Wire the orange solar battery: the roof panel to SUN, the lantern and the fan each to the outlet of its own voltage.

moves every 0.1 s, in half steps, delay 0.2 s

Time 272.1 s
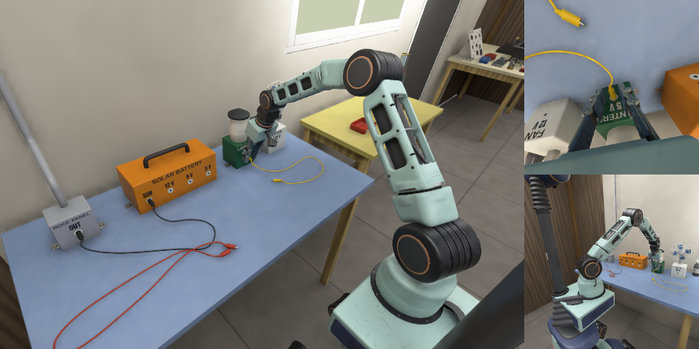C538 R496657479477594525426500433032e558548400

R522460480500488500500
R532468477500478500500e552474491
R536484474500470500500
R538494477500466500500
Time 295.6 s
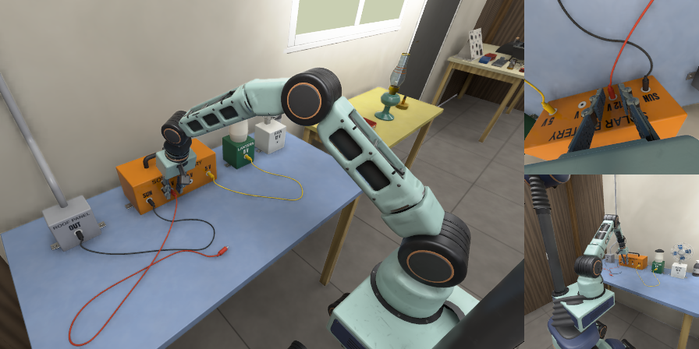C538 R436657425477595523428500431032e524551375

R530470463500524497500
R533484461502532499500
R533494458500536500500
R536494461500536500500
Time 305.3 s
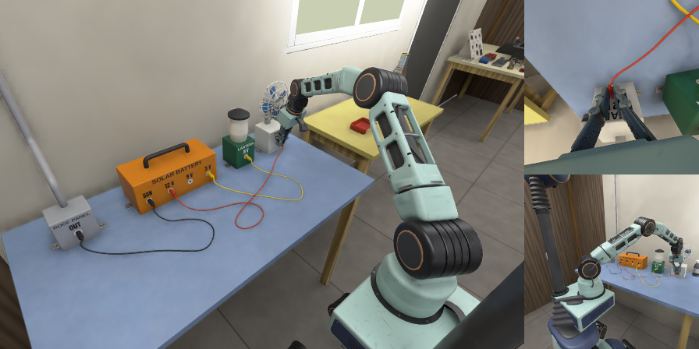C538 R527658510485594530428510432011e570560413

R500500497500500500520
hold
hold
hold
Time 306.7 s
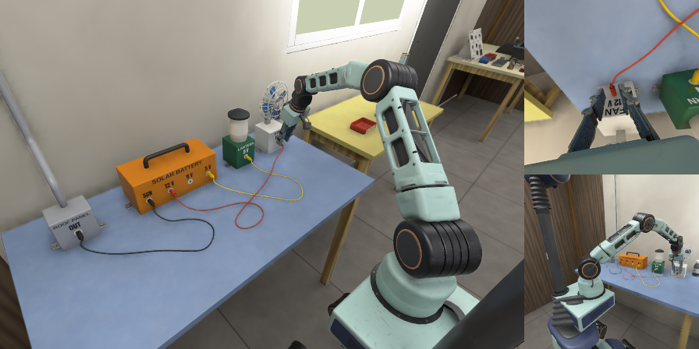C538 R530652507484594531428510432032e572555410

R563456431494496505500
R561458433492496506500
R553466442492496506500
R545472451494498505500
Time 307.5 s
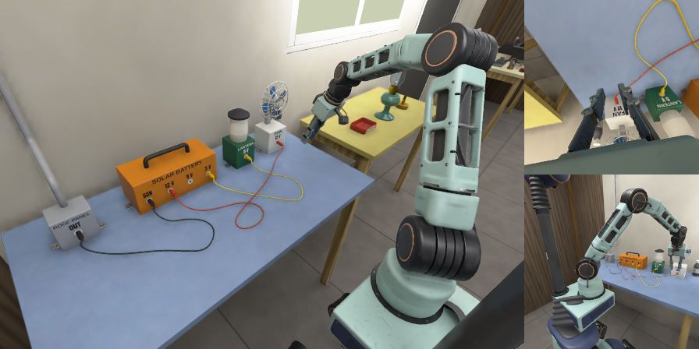C538 R550636484476594525430501429032e591533390

R500500500500500500500
hold
R500500500
hold
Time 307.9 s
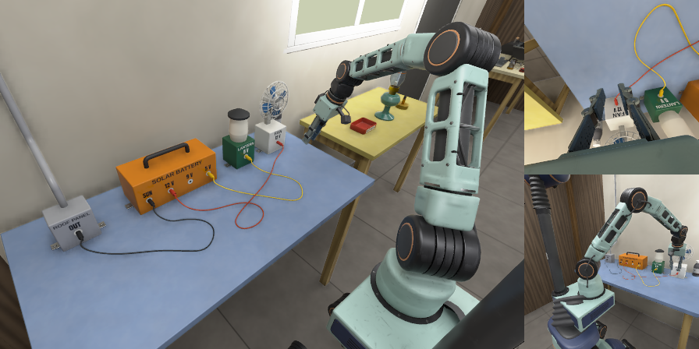C538 R551635484475594524430500428032e592533390

hold
hold
hold
hold
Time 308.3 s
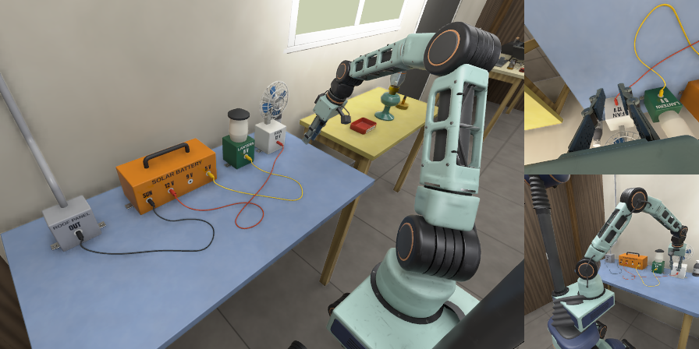C538 R551635484475594524430500428032e592533390

hold
hold
hold
hold
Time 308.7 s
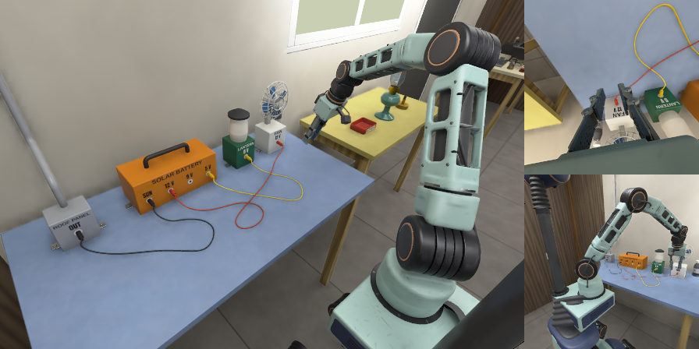C538 R551635484475594524430500428032e592533390

done
